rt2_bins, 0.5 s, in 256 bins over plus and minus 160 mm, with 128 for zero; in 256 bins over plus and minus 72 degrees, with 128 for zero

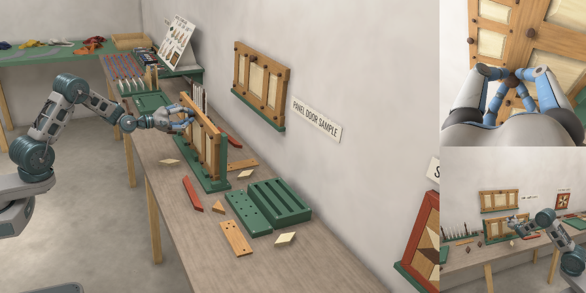R 819 217 238, 100 9 0, -5 51 -86, 25, tips 0 -22 156, 20 0 158, 0 21 157, -23 0 157. Base. Camera 526 -1198 888, 26 84 -49, 96 -29 2

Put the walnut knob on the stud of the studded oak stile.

0 128 129 128 233 136 133 239 128 128 128 128 128 128 128 128 128 128 128 128 128 128 128
